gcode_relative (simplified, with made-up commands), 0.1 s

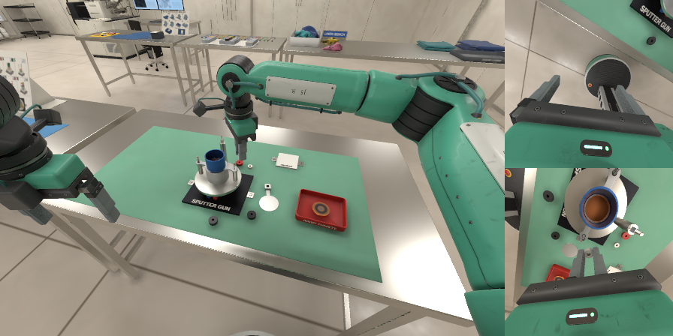R 580 17 154, -1 0 -100, 94 34 -1, 17. L 347 300 207, 0 0 -100, 0 -100 0, 110. Camera 138 -1 504, 74 -2 -68, -3 -100 0

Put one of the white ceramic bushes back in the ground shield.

T1 G91 G1 X-2.8 Y4.0 Z-3.0 A0.2 B0.0 C2.3 S0.4
